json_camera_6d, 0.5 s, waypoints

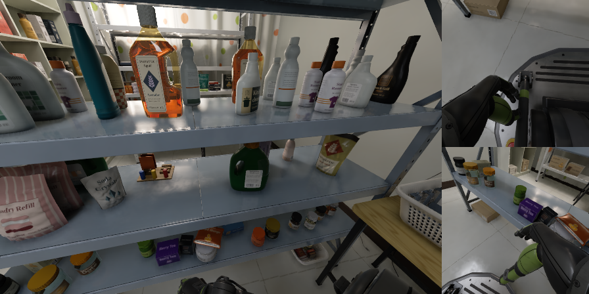R -123 551 493, -31 94 16, -55 -31 77, 96, tips 15 -10 124, 21 99 126, 4 103 125, -13 104 121, -28 103 103. L -177 917 338, 57 74 36, 73 -25 -63, 17, tips 15 -30 124, 23 -62 125, 6 -63 125, -10 -41 66, -21 -39 60. Base. Head -29 29. Camera 1287, 0 -88 -48
{"right": {"position": [-0.123, 0.551, 0.493], "rotation": [-0.775, -0.152, -0.613, -0.551, -0.314, 0.774], "gripper": 0.096, "thumb": [0.015, -0.010, 0.124], "index": [0.021, 0.099, 0.126], "middle": [0.004, 0.103, 0.125], "ring": [-0.013, 0.104, 0.121], "little": [-0.028, 0.103, 0.103]}, "left": {"position": [-0.177, 0.917, 0.338], "rotation": [0.379, -0.624, 0.683, 0.732, -0.250, -0.634], "gripper": 0.017, "thumb": [0.015, -0.030, 0.124], "index": [0.023, -0.062, 0.125], "middle": [0.006, -0.063, 0.125], "ring": [-0.010, -0.041, 0.066], "little": [-0.021, -0.039, 0.060]}, "base": [0.000, 0.000, 0.000], "head": [-0.499, 0.498]}

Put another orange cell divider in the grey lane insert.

{"right": {"position": [-0.123, 0.551, 0.493], "rotation": [-0.775, -0.153, -0.613, -0.550, -0.314, 0.774], "gripper": 0.096, "thumb": [0.015, -0.010, 0.124], "index": [0.021, 0.104, 0.125], "middle": [0.004, 0.104, 0.126], "ring": [-0.013, 0.104, 0.121], "little": [-0.028, 0.103, 0.103]}, "left": {"position": [-0.177, 0.917, 0.338], "rotation": [0.380, -0.622, 0.684, 0.732, -0.250, -0.634], "gripper": 0.017, "thumb": [0.015, -0.030, 0.124], "index": [0.023, -0.063, 0.125], "middle": [0.006, -0.063, 0.125], "ring": [-0.010, -0.041, 0.066], "little": [-0.021, -0.039, 0.060]}, "base": [-0.019, 0.037, 0.208], "head": [-0.498, 0.498]}
